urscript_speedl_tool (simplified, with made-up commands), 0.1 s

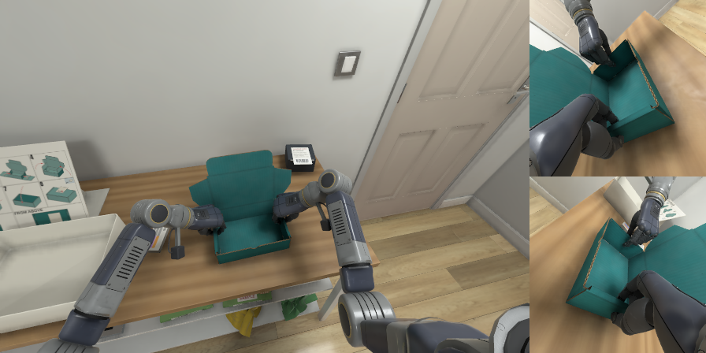R 59 611 419, -7 98 16, -100 -7 -2, 0, tips 11 38 124, 16 56 123, 7 45 63, -10 43 56, -22 41 51. L -158 612 377, -1 99 17, -90 6 -43, 0, tips 10 -39 123, 17 -57 124, 7 -45 63, -10 -43 56, -22 -42 51. Base. Camera 658, 0 69 72, 100 0 0

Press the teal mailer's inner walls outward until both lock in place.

right: speedl(in_tool([0.002, -0.003, -0.005, 0.04, -0.02, 0.18]), a=5)
right: rq_move(255)
right: set_thumb([-0.021, -0.065, 0.025])
right: set_index([-0.002, 0.036, 0.010])
right: set_middle([0.000, 0.000, 0.000])
right: set_ring([0.000, 0.000, 0.000])
right: set_little([0.000, 0.000, 0.000])
left: speedl(in_tool([-0.031, -0.008, 0.005, 0.01, 0.01, 0.14]), a=5)
left: rq_move(255)
left: set_thumb([-0.023, 0.060, 0.025])
left: set_index([-0.007, -0.036, 0.015])
left: set_middle([0.000, 0.000, 0.000])
left: set_ring([0.000, 0.000, 0.000])
left: set_little([0.000, 0.000, 0.000])
set_base([0.000, 0.000, 0.00])
